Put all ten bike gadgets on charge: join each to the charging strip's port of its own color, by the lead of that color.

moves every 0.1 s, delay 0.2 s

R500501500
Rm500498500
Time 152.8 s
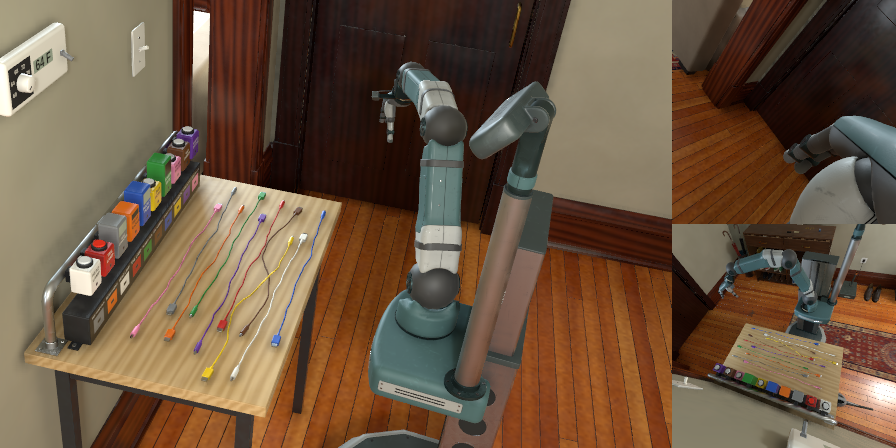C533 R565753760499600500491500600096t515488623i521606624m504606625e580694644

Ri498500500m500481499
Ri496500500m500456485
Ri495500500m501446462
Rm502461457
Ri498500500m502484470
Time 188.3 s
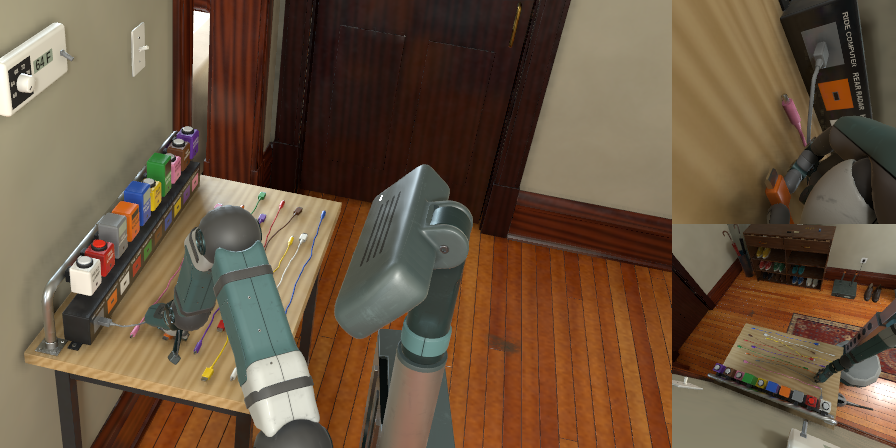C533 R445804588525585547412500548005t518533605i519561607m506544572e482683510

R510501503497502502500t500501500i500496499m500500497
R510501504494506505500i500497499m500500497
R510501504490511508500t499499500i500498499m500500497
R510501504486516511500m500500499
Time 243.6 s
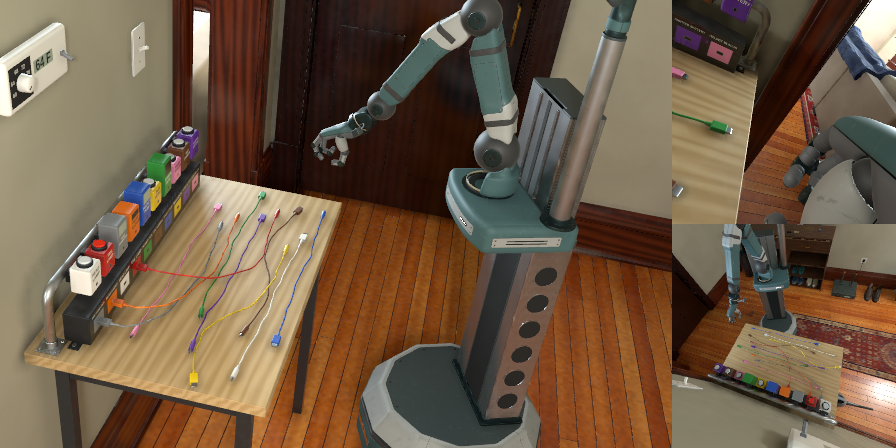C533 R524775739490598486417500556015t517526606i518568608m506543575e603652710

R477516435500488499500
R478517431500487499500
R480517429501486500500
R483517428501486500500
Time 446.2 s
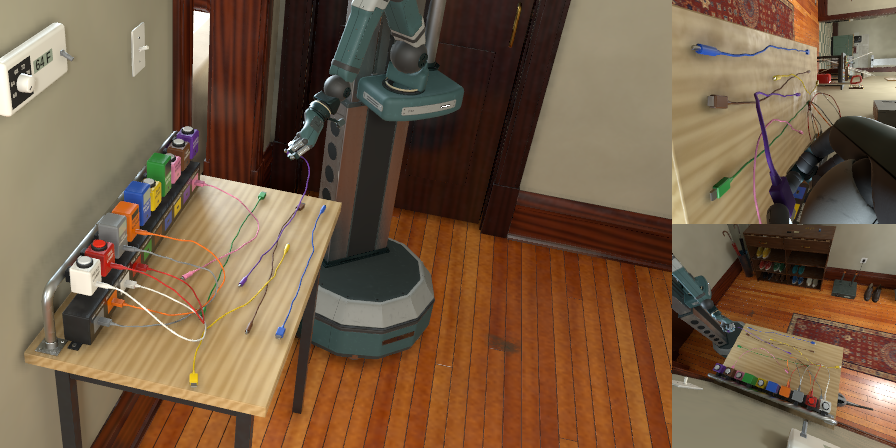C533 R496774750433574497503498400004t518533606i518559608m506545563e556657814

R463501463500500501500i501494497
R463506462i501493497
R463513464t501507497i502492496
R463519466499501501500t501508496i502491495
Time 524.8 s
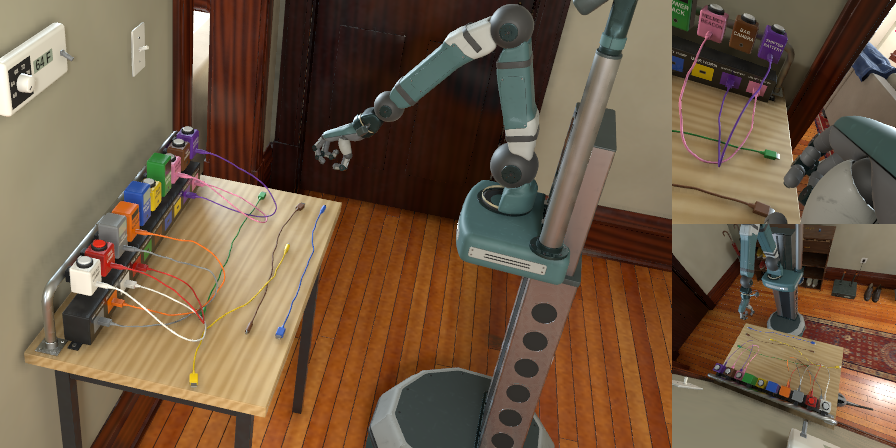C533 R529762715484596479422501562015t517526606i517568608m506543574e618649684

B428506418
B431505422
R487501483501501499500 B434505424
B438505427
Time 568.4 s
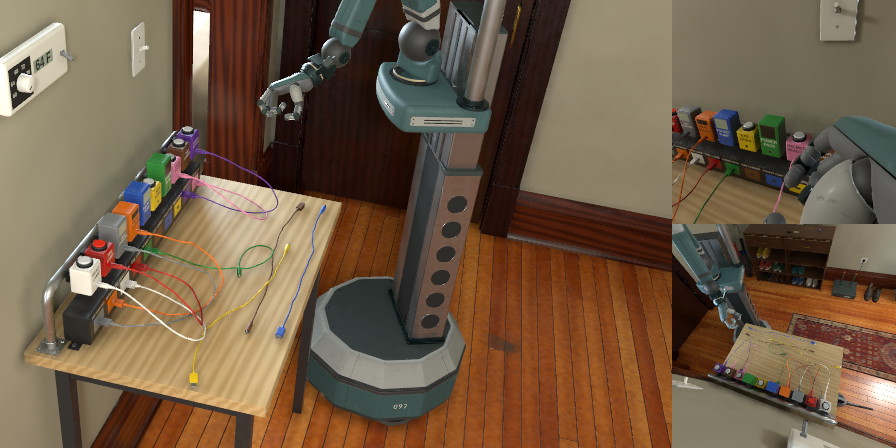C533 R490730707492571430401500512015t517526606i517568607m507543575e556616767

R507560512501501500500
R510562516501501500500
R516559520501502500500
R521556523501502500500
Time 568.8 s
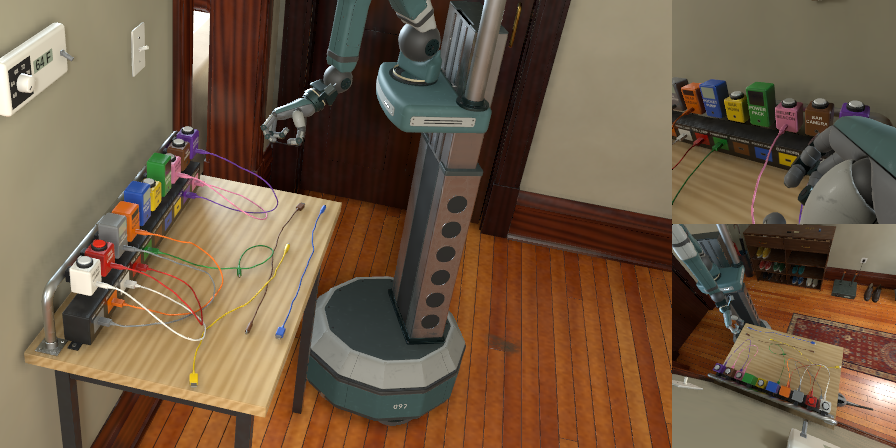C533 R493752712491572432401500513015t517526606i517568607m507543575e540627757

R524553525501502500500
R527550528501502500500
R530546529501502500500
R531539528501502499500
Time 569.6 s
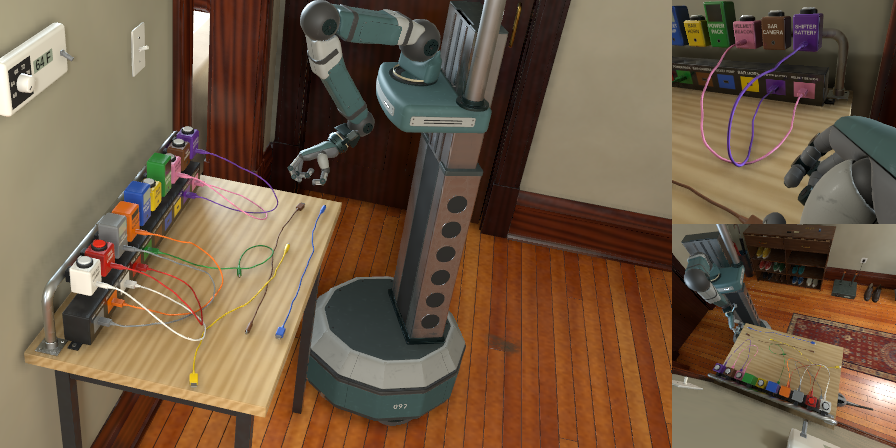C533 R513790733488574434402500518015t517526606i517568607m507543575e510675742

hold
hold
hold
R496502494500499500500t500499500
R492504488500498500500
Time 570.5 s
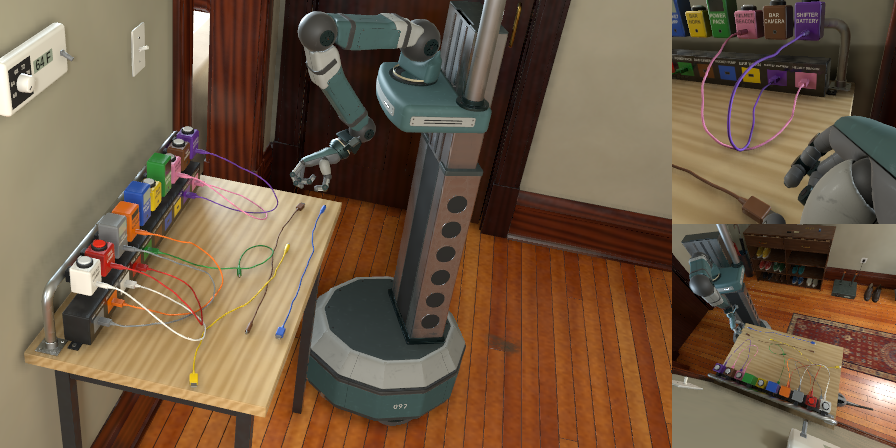C533 R513794731490574434401500516016t517525606i517568607m507543575e509681740

R495519493
R498514498
R500510500
R500507501
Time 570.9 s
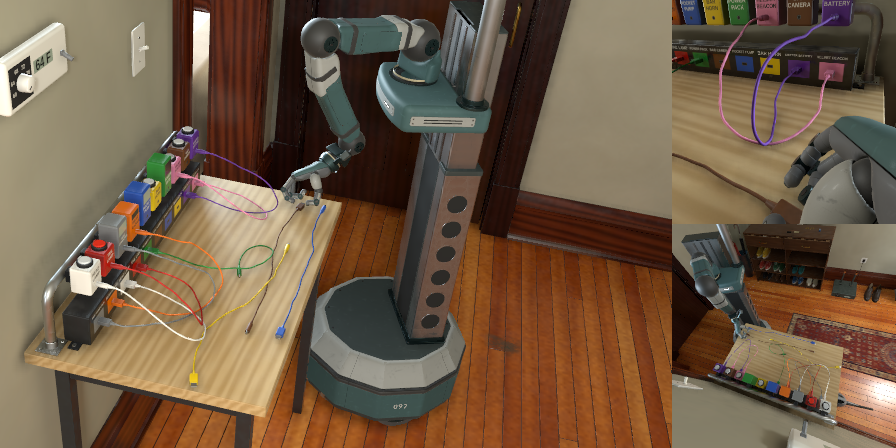C533 R508802723492574433401500511016t517525606i517568607m507543575e511685736

R501505501
hold
Rm499501503
Rm499501504
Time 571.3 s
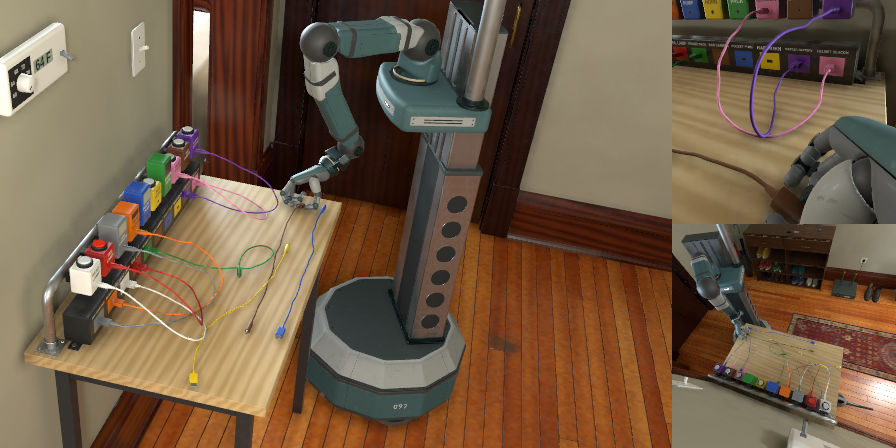C533 R508804724492574433401500511016t517525606i517568607m507543572e510687736

hold
hold
Rt500505500i500495500m500500504
Rm500500503
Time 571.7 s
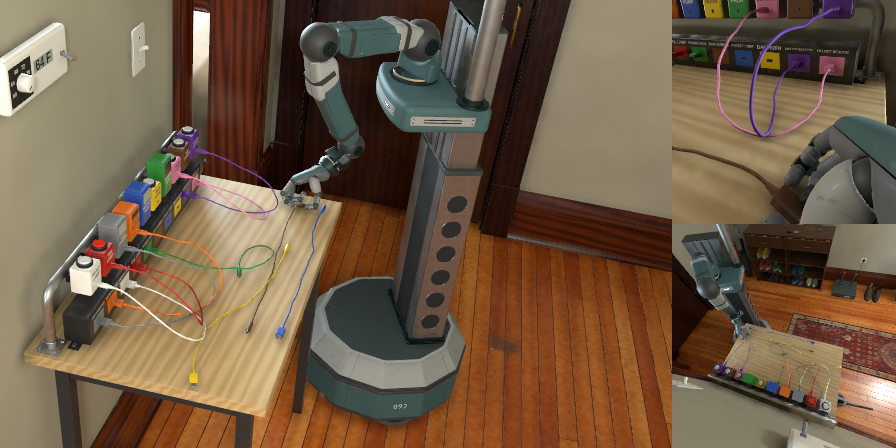C533 R508804724492574434401500511016t517525606i517568607m506544572e510687736

Ri500495500
Rt500502500i500497500
Rt500502500
Rt500499499i500498499m500500503
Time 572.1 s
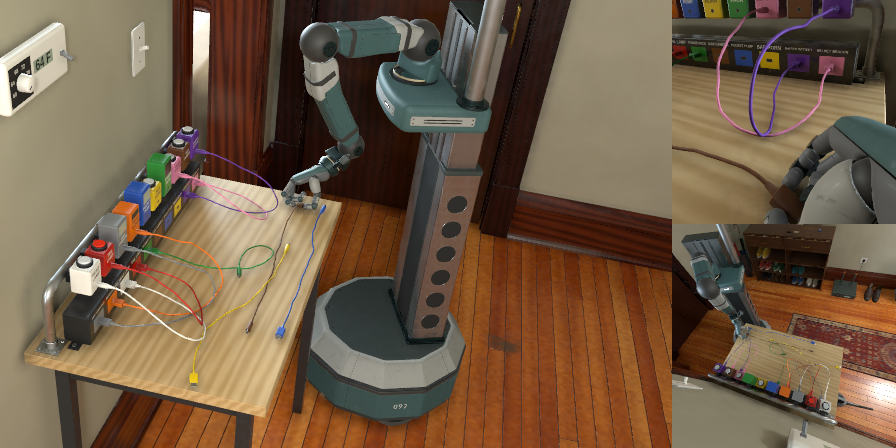C533 R508804724492574434401500511010t517529607i518564608m506543571e510687736

Rt500503497i501495497m500500501
Rt501507496i502492496m500500497
R500503499i501493497
Rt501508498i501493498m500500497
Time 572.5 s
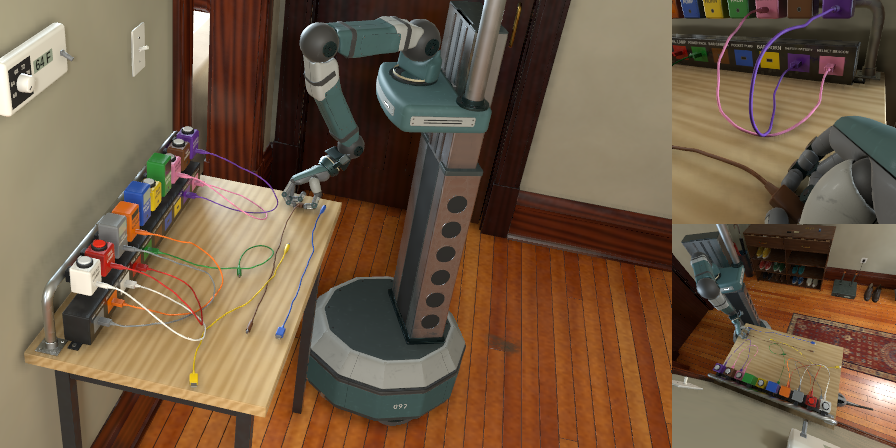C533 R508804724492574434401500511008t517530606i518561607m506544571e510687736

R500501499500500500500t500506499i501494499m500500497
R500500499t500504499i501495499m500500497
R500498499502499500500t499502499i500496499m500500497
R500498500506496499500t499499500i500498499m500501498
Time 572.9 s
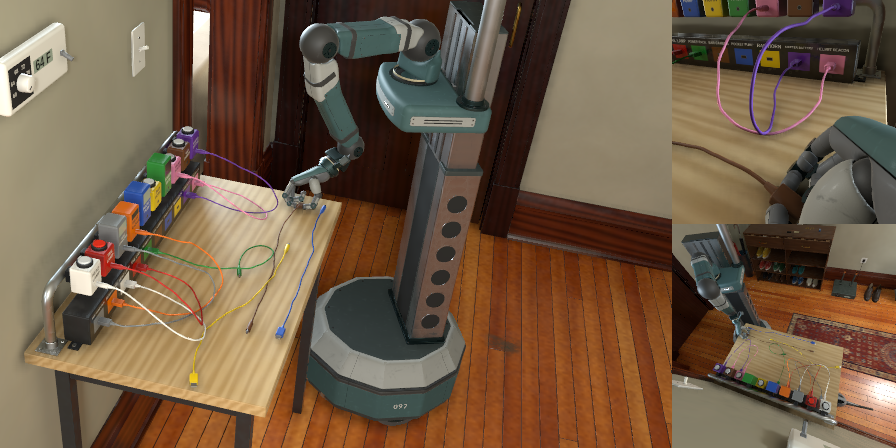C533 R508805724493575434401500511005t518532606i518560607m506544566e510688736

R500498500511493499500m500500501
R500499500517488499500m500500503
R500499499521483499500i500498499m500499503
R499499499523479501500i500499499m500500503
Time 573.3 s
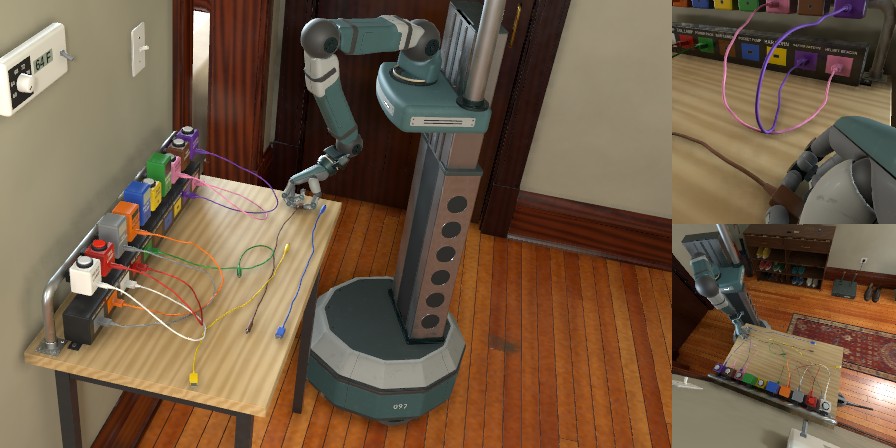C533 R508804724496580440400500506007t517531606i518560608m506545564e511683736

R499499499523477503500t500500499m500500503
R499499499522475504500t500499500m500500503
R500499499521474505500m500500503
R500499499519474507500t500501500
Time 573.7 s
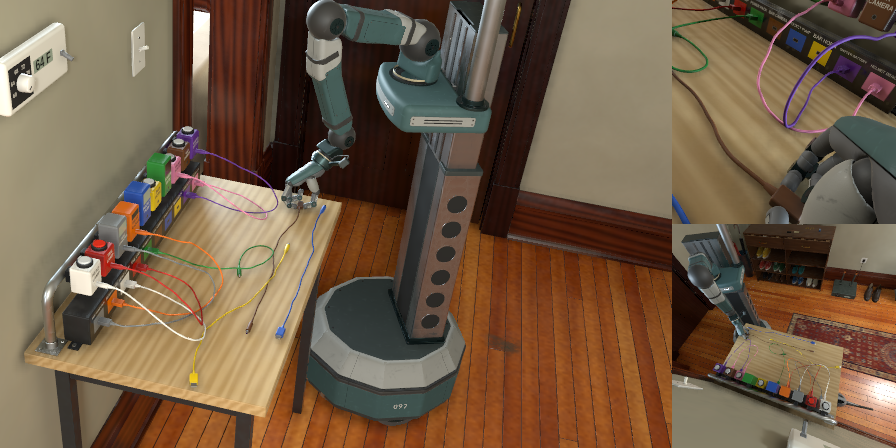C533 R509805724506594468402499479007t517531606i518561608m506544568e514671737

R500499499517473509500t500502499i500498499m501500500
R500499499516473511500m500500499
R500500499515473512500i500497499m500500498
R501500499514473513500
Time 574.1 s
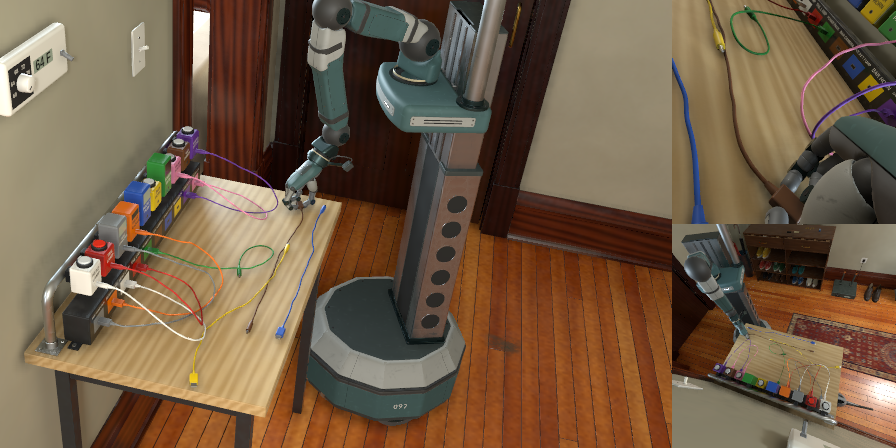C533 R508805725502600496417500444007t517530606i518561607m507544571e517665737

R501500499513473515500
R501500500512474517500i500498500
R501500500511475518500t500499500m500500501
R501500500509476521500m500500502
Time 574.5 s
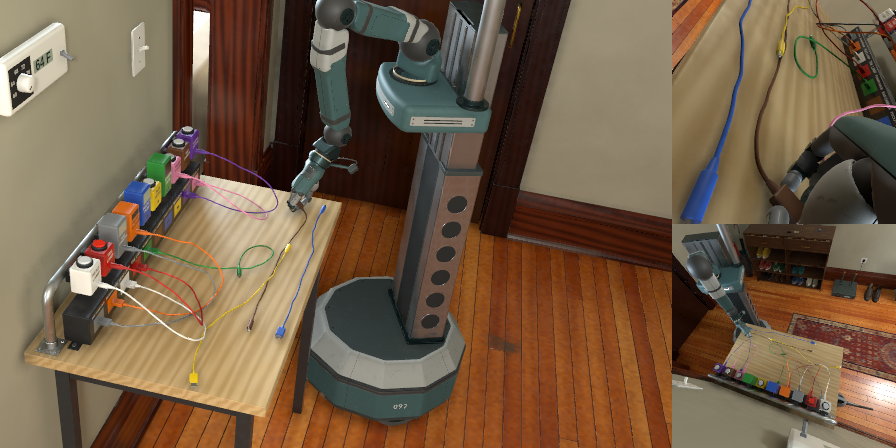C533 R507804725481597513444500417006t517531606i518560607m507544569e518665735

R501501499508477522500i500499499
R501501499506481522500m500500502
R501500500504485520500
R501500501503490515500t500501500
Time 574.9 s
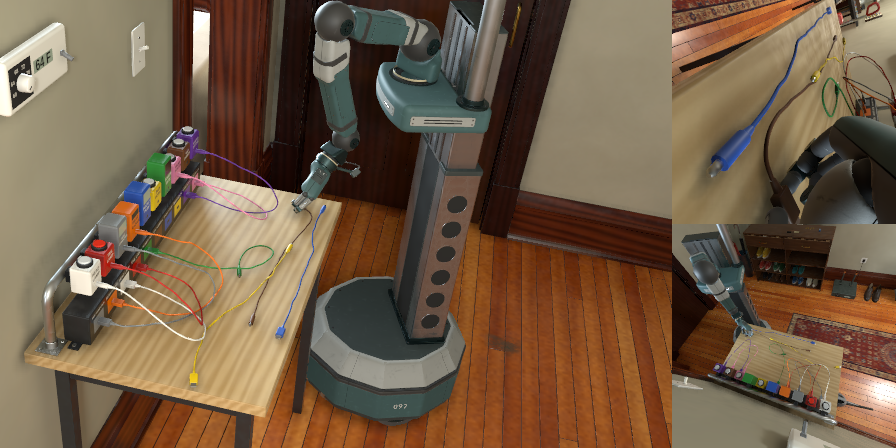C533 R507804726453587514472500404007t518530606i518560608m507544570e518672731

R500500500502494510500
R500500500500497505500t500502500m500500499
R500500500500499502500t500501500
R500500500
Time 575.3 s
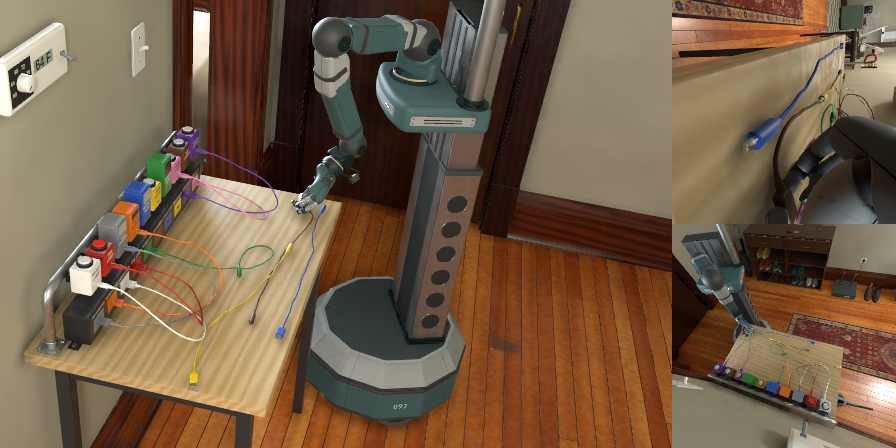C533 R506803725430571506492501400007t518530606i518560608m507544571e518681729

hold
Ri500498499m500500501
Rt500503498i501496498m500500499
R500499500t500504498i501495498m500500497
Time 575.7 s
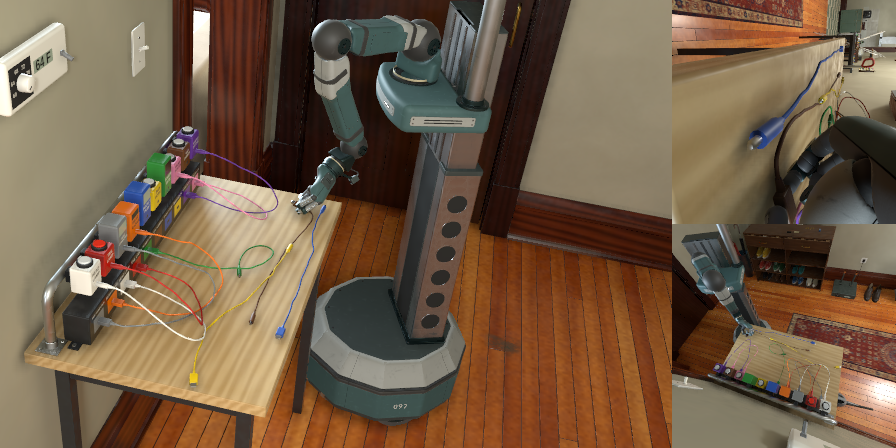C533 R506803725429570506493501400006t518531607i518560608m507544571e518681728

R499494498t500504498i501494498
R498486496m500500497
R494474489500499499500m500500497
R490464482500499498500m500500497
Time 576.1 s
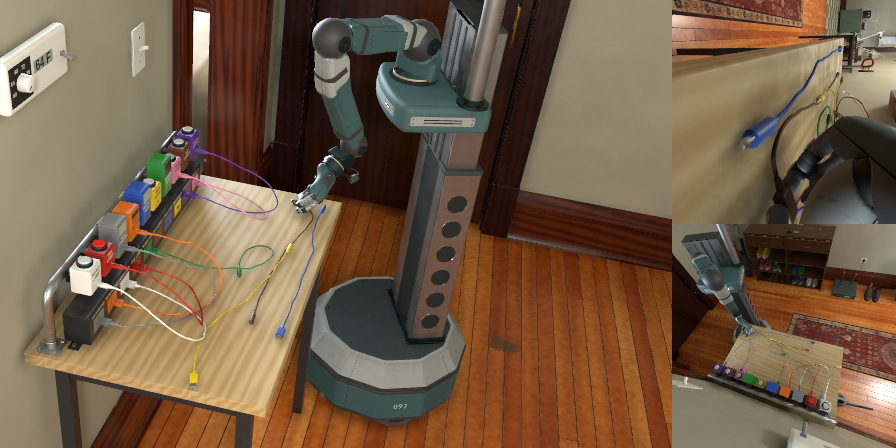C533 R506802724429570506493501400005t518532606i518560607m507544568e518680728

R487457475500498498500
R486456471500498498500m500501498
R485457465500497499500
R485460461500496499500
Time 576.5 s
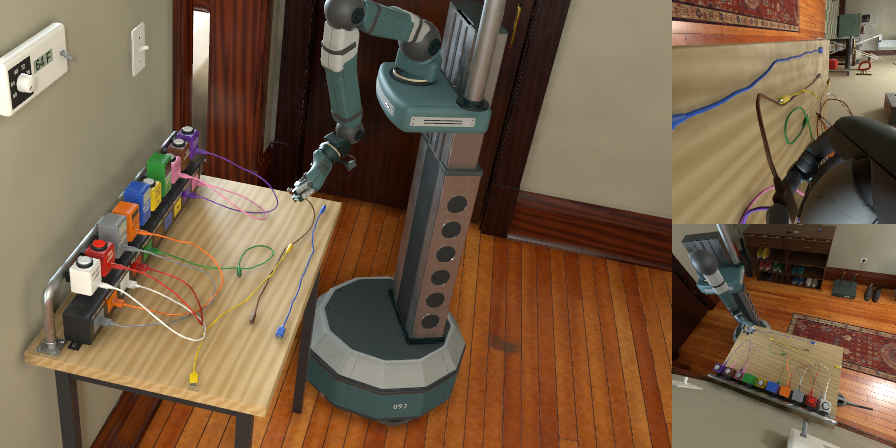C533 R502787716431572504495501400004t518532606i518560608m507544565e523662731

R485463458500495500500
R485467456499495500500
R483474453499496500500
R480483450500496500500
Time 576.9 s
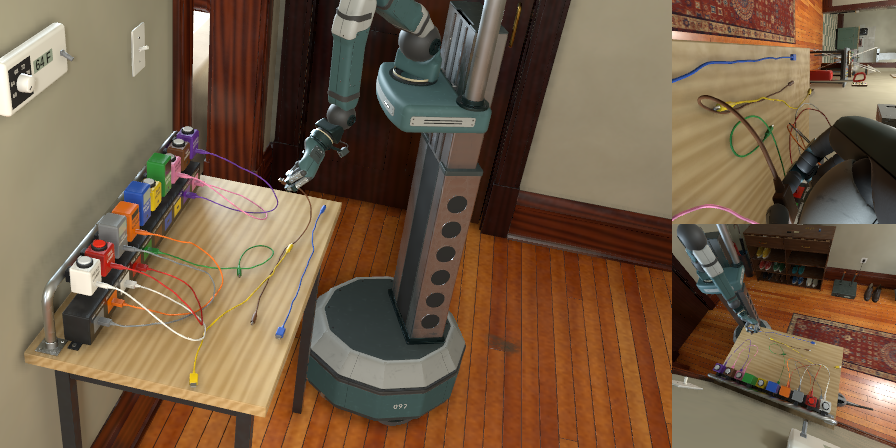C533 R496771700431572500501501400005t518532606i518560608m507545564e535644736

R477496450500496500500
R475507451t499504498i501493497m500501499
R470517456t500505497i502492496
R466524462t500506497
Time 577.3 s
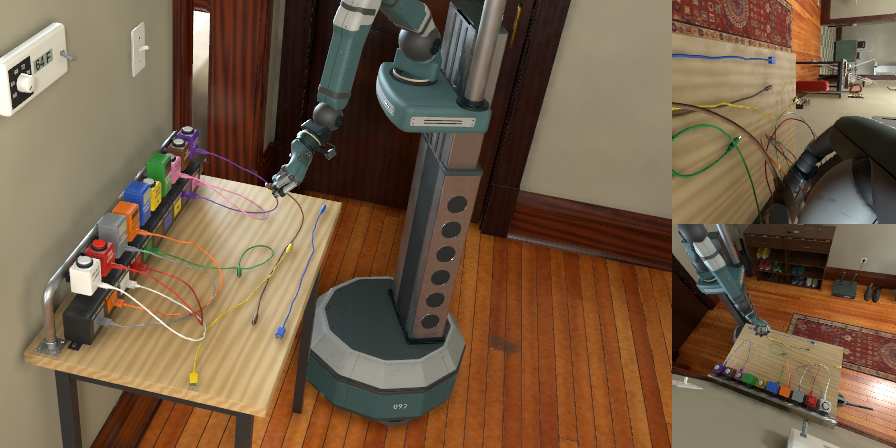C533 R488766680431572496506501400005t518532606i518560608m507545563e539641735

R462529472500502500500t501508496i502491495
R459532481500503500500i501490495
R456534489499505500500t501509495i501489494
R455535493499505500500
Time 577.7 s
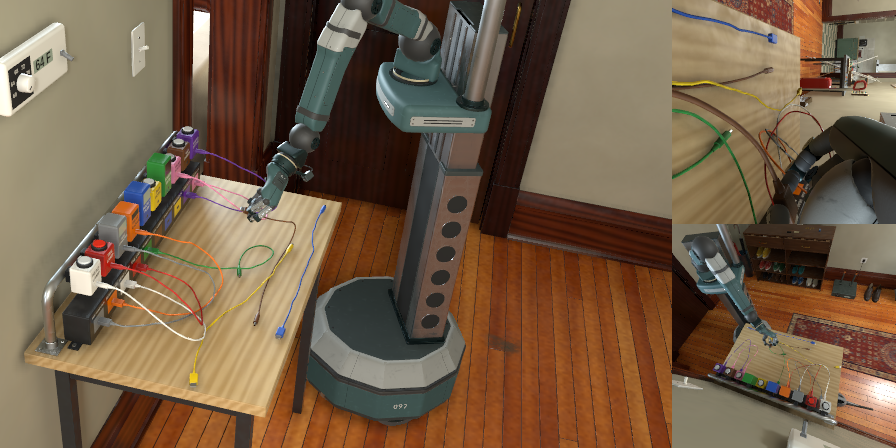C533 R473776665431573498505501400005t517533606i519559607m507546563e533655728

R457534496499505501500t501509496
R459531498500504501500
R463528500500504500500
R467525502500504500500
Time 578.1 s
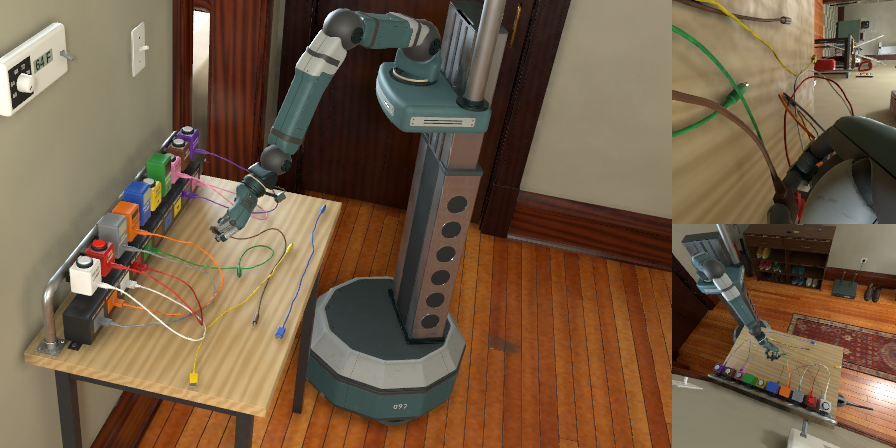C533 R455789662431573502498501400005t517533606i518559607m507546563e524673725

R470522504499504501500
R473519505499503501500
R482516504500502500500
R491513503500501500500
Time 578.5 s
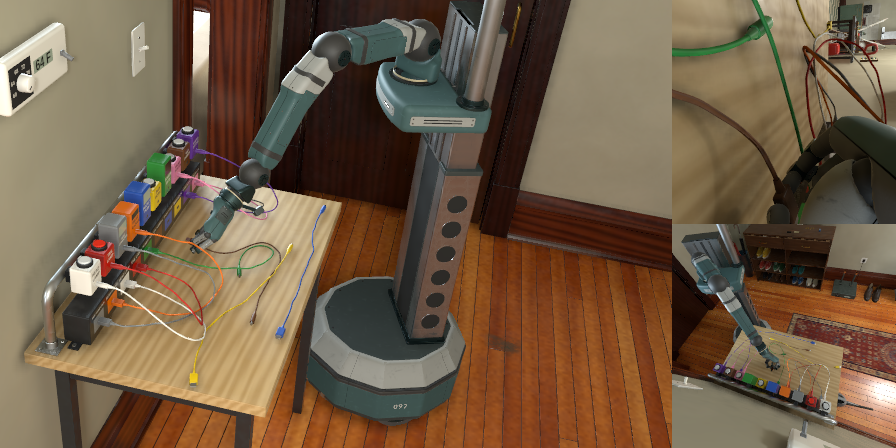C533 R442799662431573505493501400005t517533606i518559607m507546563e518688726

R497507501t501507497i502491495
Rt500503498i501494497
Ri501495497
hold
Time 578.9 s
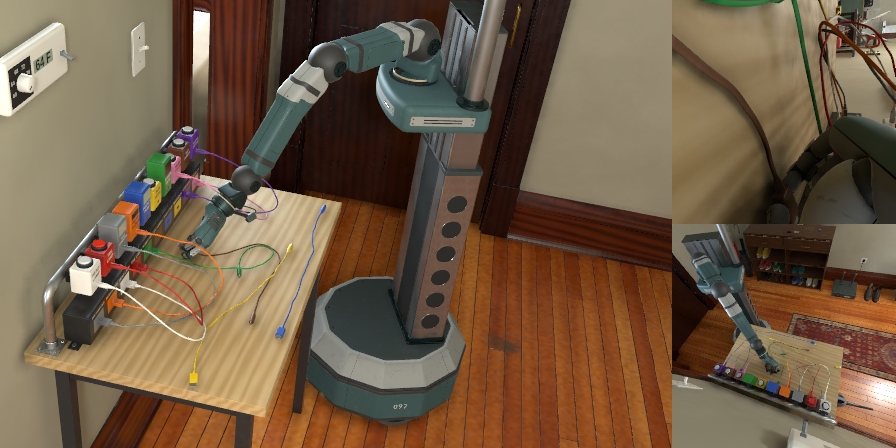C533 R438803662431573507491501400005t518533606i518559607m507546563e517696727

Rt500502499i501496498
Rt500501500i500498500
Rt500499500i500501500
Rt500497500i500503500
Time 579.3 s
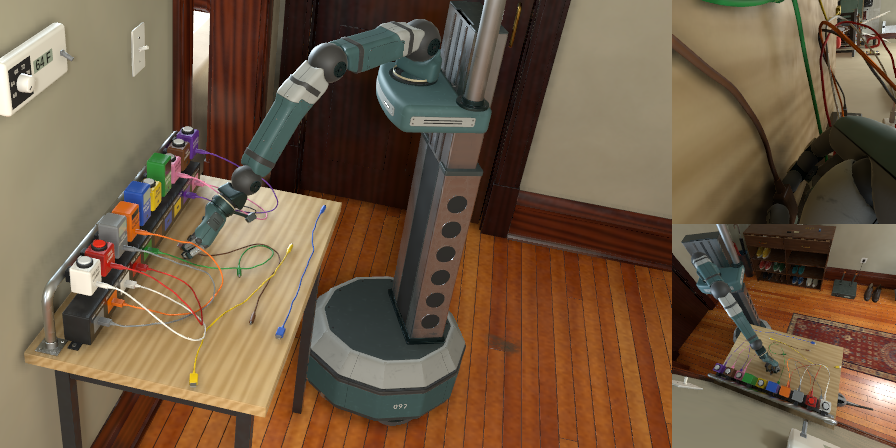C533 R438803662431573506491501400005t518532607i518560607m507546563e517696727

Rt500495500i500505500
Rt500494501i499506500m500499505
Rt500497500i499504500m500498507
Rt500500499m500498507
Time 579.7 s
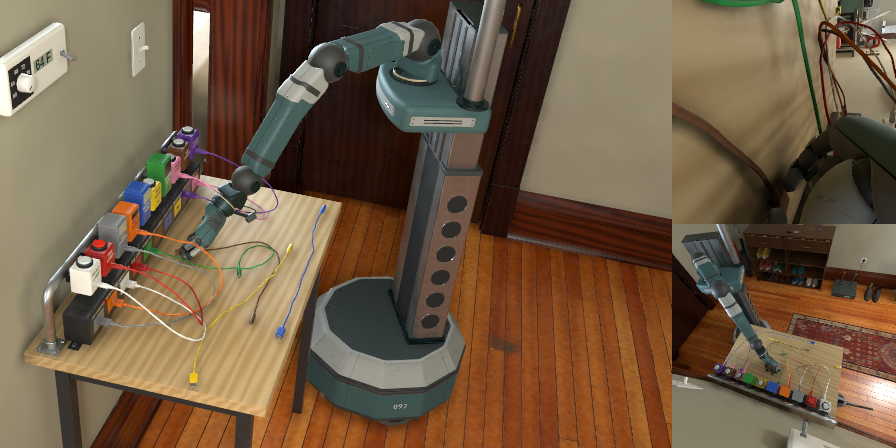C533 R438803662431572506491501400012t517528607i518564608m507545563e517696727

Rm500500506
Rm500500504
Rm500500503
hold
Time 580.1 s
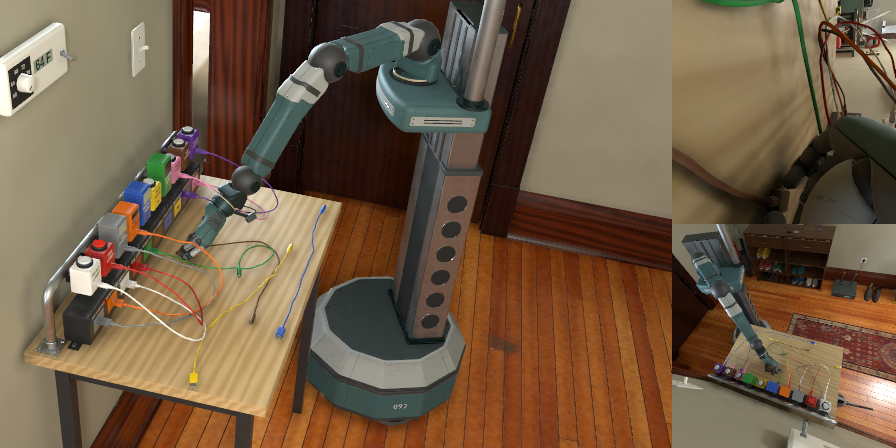C533 R438803662431572506491501400014t518527606i517567608m507544572e517696727

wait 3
R501500500499502497500
R501500501498505493500
R501500501497509487500
R501500500496511484500
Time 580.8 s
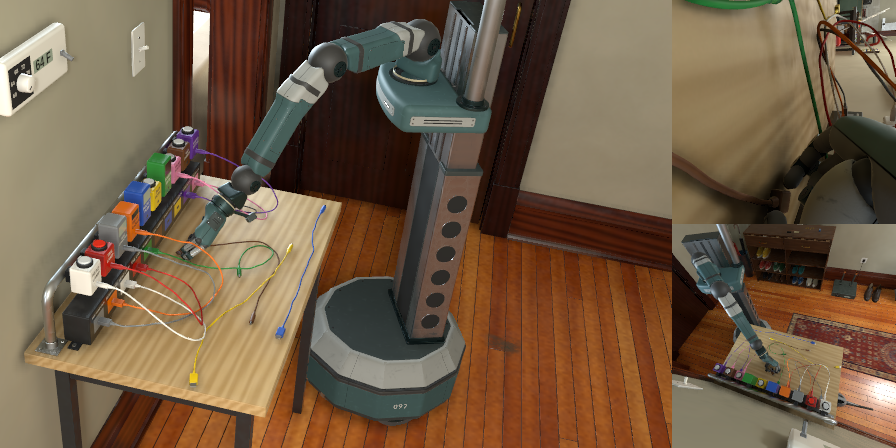C533 R438803663434574507489500401013t518527606i517567608m507543574e517696727

R501500500497510486500
R501501500498507490500
R501501500499504495500
hold
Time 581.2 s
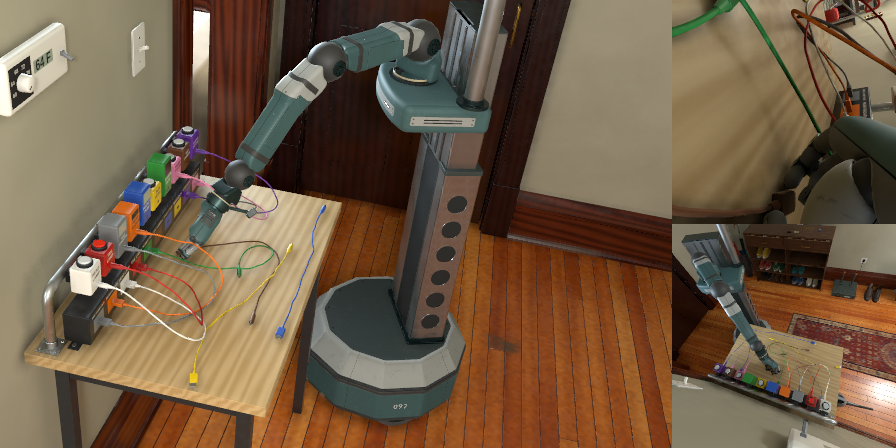C533 R439804663450586512476500403013t518527606i517567608m507543574e517696728

hold
R499500504500501500500
R497501507
R496501510500501500500
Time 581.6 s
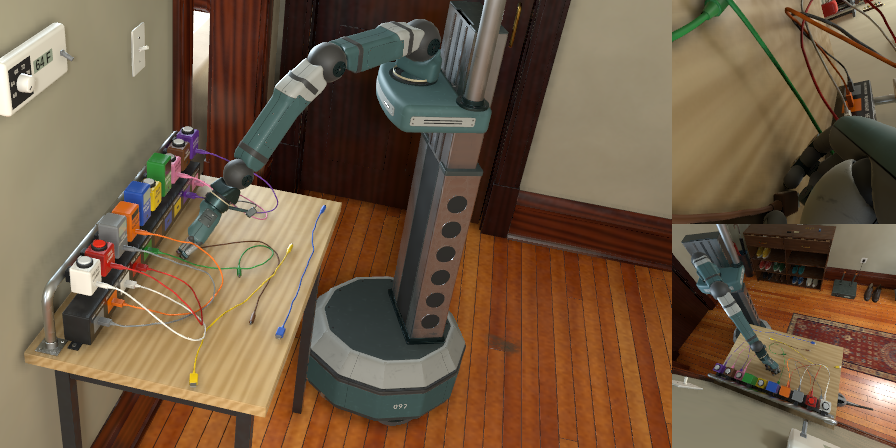C533 R440804663453587513474500404013t517527606i517567608m507543574e516696728

R496502511500502500500
R496502512
R497501512500502500500
R497501511
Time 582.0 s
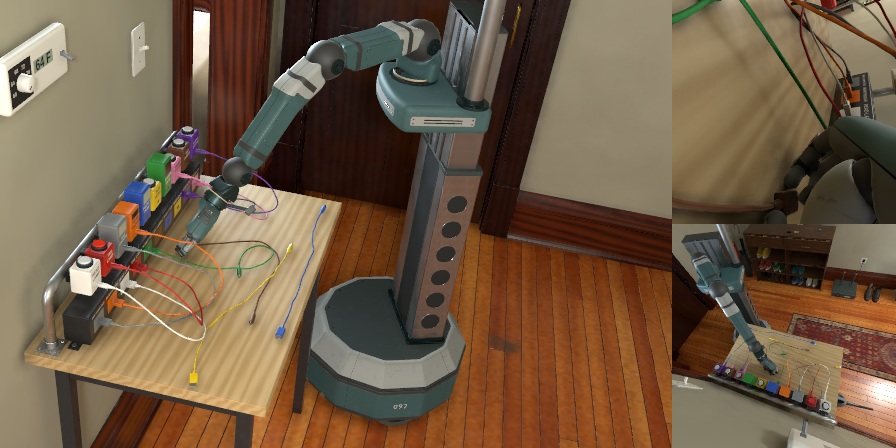C533 R438805667454588514471500404013t517527606i517567607m507543574e515695729

R497501509
hold
hold
hold
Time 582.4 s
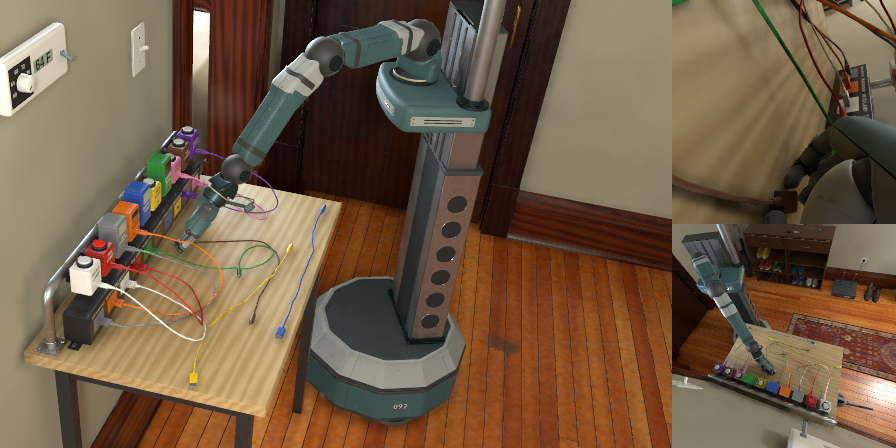C533 R437804670454587514470500405013t517527606i517567607m507543574e514694730

Ri500499501
hold
hold
hold
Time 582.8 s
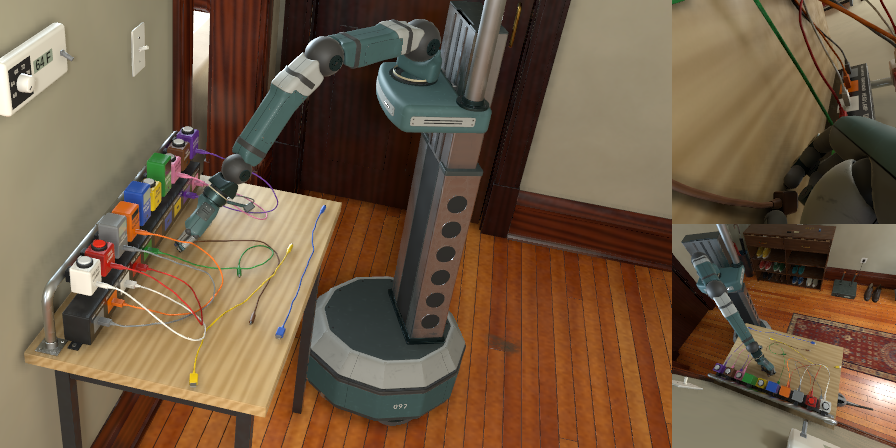C533 R437804670454587514470500405013t517527606i517567608m507543574e514693731

R500502502t500497500i500502500
Ri500503500
hold
Ri500502501
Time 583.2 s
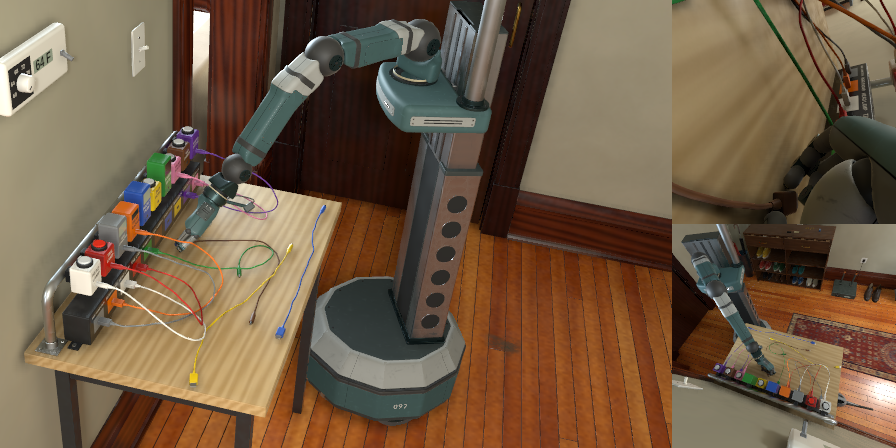C533 R437804671454587514470500405015t517526606i517568607m507543574e514693731

R499501500i499502501
R499501500501499502500
R498501500501496505500t499500500
R498501500502494508500i499502501
R497501500503492511500
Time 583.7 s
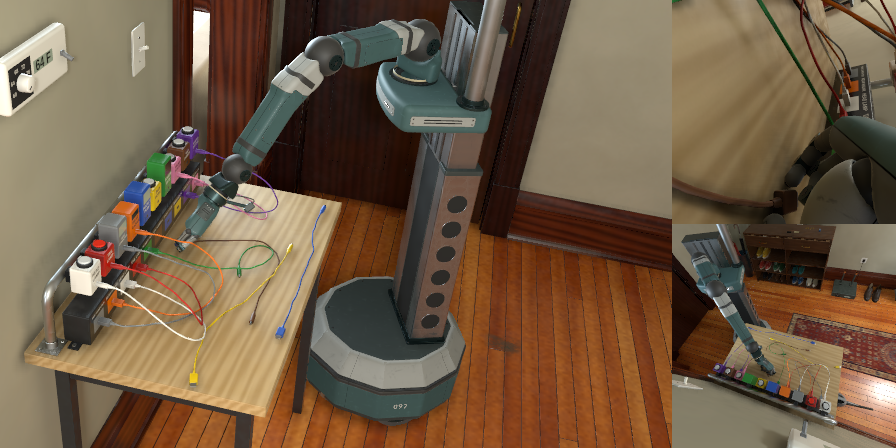C533 R437804671452587514471500404017t517524606i517569607m507543574e514693731

R497500500504491513500
R497500500504491513500
R498500500503494510500i500501501
R499500500501496506500
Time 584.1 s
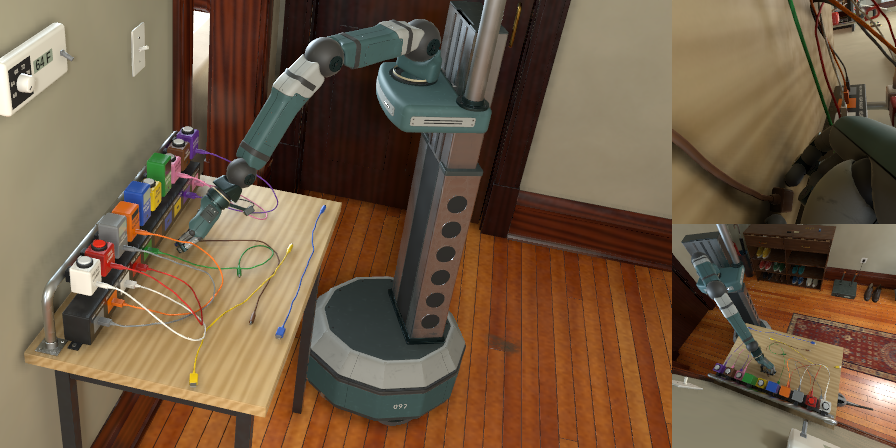C533 R435804670438577511482499402017t517525606i517570608m507543574e514694730

Ri500499500
hold
R499500500500500500500
hold
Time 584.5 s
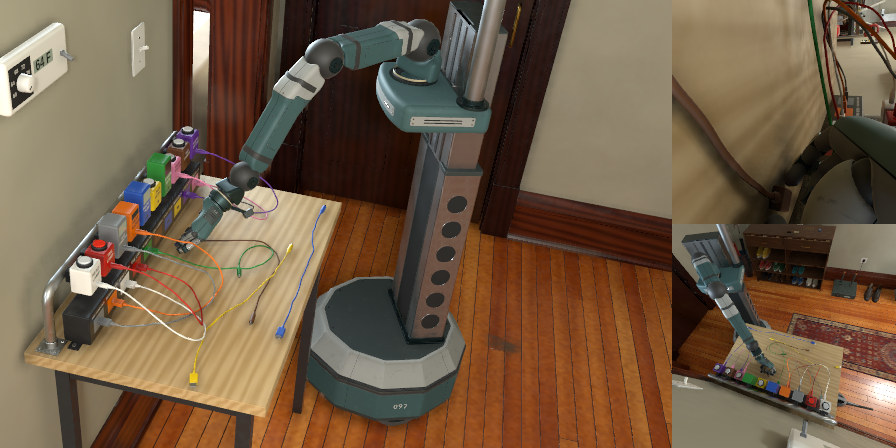C533 R435804670431572509487500401017t517525606i517570608m507543574e515695730

Rt501504501i501494500
R500500500
Rt501504500i501494500
hold
hold
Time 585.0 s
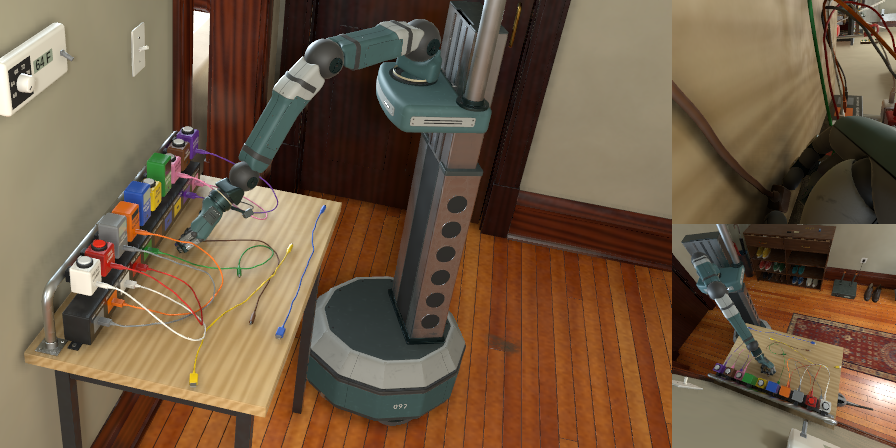C533 R435804670431572509487500401012t517528607i518565608m507543574e514695730

Ri500498499
Rt500507497i502490495m500500499
Rt501515493i503483490m500500497
Rt502515492i503485491
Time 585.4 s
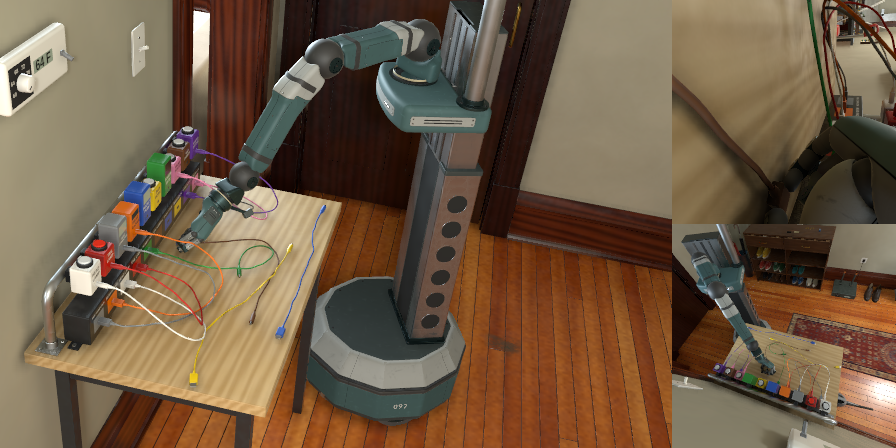C533 R435804670431572509487500401009t517529606i518563608m507543574e515695730

Rt501511495i500487494m500500497
Rt501509496i497490496m500500497
Rt501506497i499492497m500500497
Rt500503498i501495498m500500497
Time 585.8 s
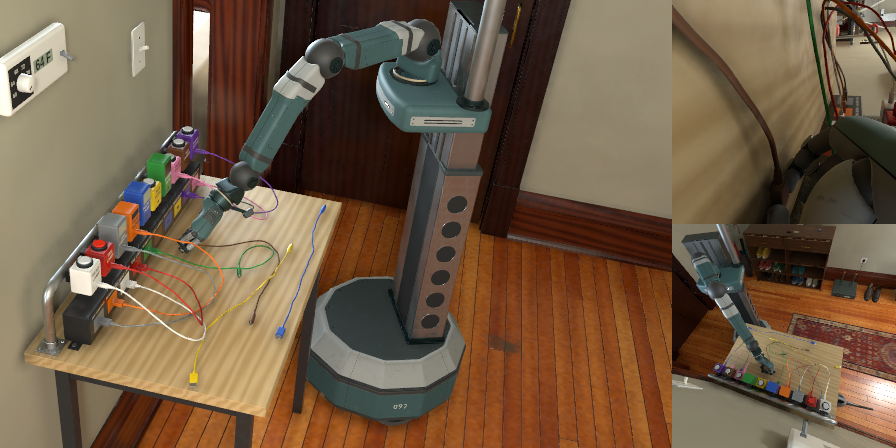C533 R435804670431572509487500401005t518532606i519560607m507543570e515695730

Rt500501499m500500497
R500501500t500499499i501497498m500500497
Ri500497499m500501498
Rt500499500i500498499m500501500
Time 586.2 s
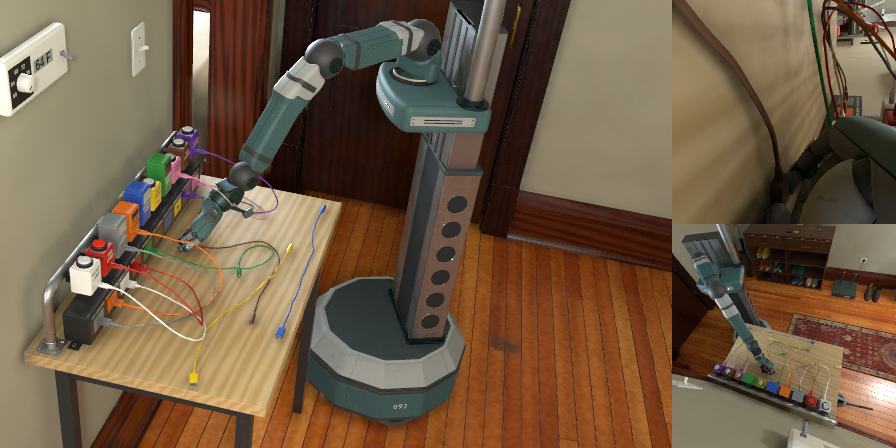C533 R435804670431572509487500401004t518532606i518560608m507544566e515695730

Rt500499500i500499500m500500502
Rm500500503
Rm500500502
Ri500499500m500500499
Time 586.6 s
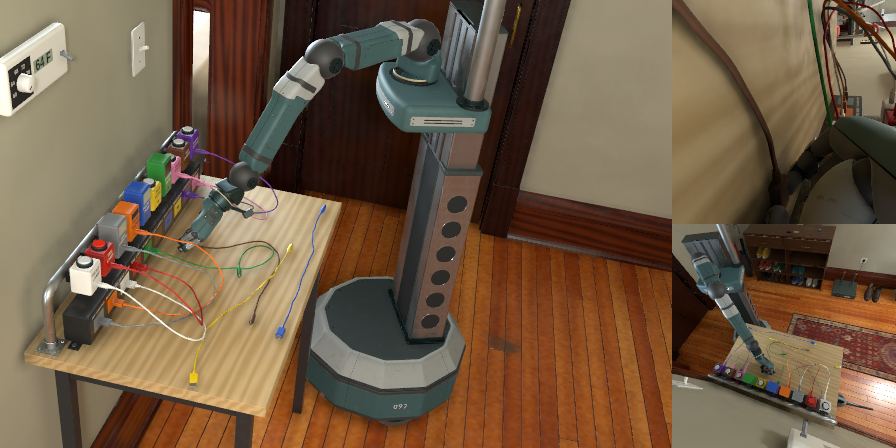C533 R435804670431572509487500401006t518531606i518560608m507544566e515695730

Rt500499500i500502500m500500498
hold
Rt500499500
R502500500
R505500501500500499500
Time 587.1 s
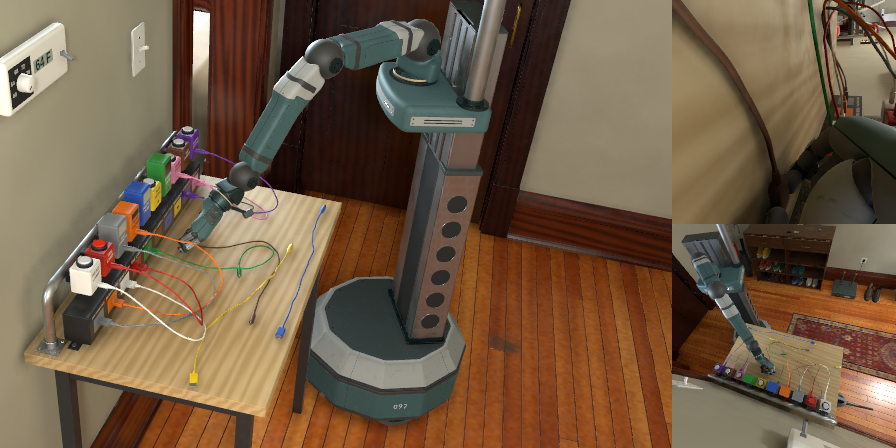C533 R435804670431572509487500401008t518529606i518561607m507544566e515695730

R507500501500500498500
R508501500500500498500
R508501500500500498500
R506501500
